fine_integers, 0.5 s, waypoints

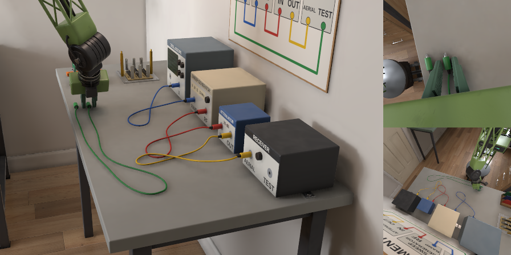R 818 177 804, -8 50 -86, 99 17 0, 22. Base. Camera 885 -1241 1344, 17 90 -40, 98 -18 2
81824,17732,80402,-17423,-20646,-4743,2158,0,0,0

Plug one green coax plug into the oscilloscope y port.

81844,17721,80425,-17434,-20643,-4742,0,1,1,3
